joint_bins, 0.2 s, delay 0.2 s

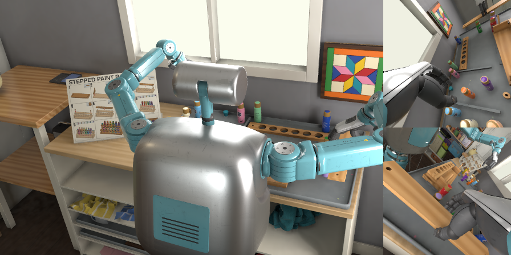R joints 108 66 -96 80 128 -80 -81, 518 -363 115, 0 0 -100, -1 100 0, 51, tips 16 12 125, 24 79 125, 6 79 126. L joints 110 51 -75 76 104 -76 -24, 624 279 241, 0 0 -100, -64 77 0, 29, tips 14 -25 125, 24 -69 126, 7 -69 126. Torso joints 179. Base. Camera -887 -479 1082, 75 40 -53, 41 -91 -10

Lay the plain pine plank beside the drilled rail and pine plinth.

135 136 130 156 116 146 174 97 128 128 128 128 128 128 128 128 128 128 128 128 128 128 128 128 75 128 128 128 128 128 128 128 128 128 128 128 128 128
